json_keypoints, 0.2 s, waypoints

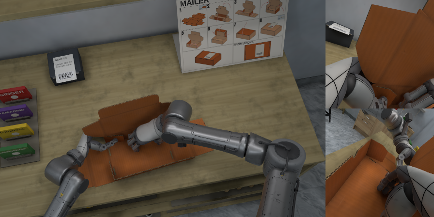R 590 -97 18, 2 1 -100, 1 100 1, 66, tips 12 10 134, 25 92 135, 6 93 135, -11 94 131. L 638 17 43, 3 -88 -47, -100 -3 0, 3, tips 17 -37 131, 24 -57 132, 7 -56 132, -11 -58 130. Base. Camera 162 -68 1298, 40 -8 -91, -20 -98 0
{"right": {"points": [587.6, -97.5, 138.1, 589.4, -139.7, 17.9, 590.2, -54.1, 18.4], "thumb": [12.0, 10.3, 133.8], "index": [24.5, 91.7, 135.2], "middle": [6.4, 92.5, 135.0], "ring": [-11.3, 94.1, 131.4]}, "left": {"points": [634.7, 123.3, 99.2, 626.6, 17.1, 42.8, 649.8, 17.8, 42.8], "thumb": [16.7, -37.1, 130.7], "index": [23.8, -56.9, 132.4], "middle": [6.6, -56.2, 132.3], "ring": [-11.3, -58.5, 129.8]}, "base": [0.0, 0.0, 0.000]}

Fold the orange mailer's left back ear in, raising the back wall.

{"right": {"points": [587.2, -99.5, 128.0, 588.5, -142.7, 7.9, 589.2, -55.5, 8.2], "thumb": [12.0, 10.0, 134.3], "index": [24.3, 91.7, 135.5], "middle": [6.1, 93.3, 135.6], "ring": [-11.2, 93.9, 131.4]}, "left": {"points": [636.4, 123.4, 98.3, 630.0, 17.3, 41.7, 650.0, 18.0, 41.8], "thumb": [12.7, -43.1, 128.7], "index": [22.8, -44.9, 129.4], "middle": [5.6, -46.2, 130.3], "ring": [-11.3, -58.4, 130.8]}, "base": [-0.1, 0.1, 0.000]}
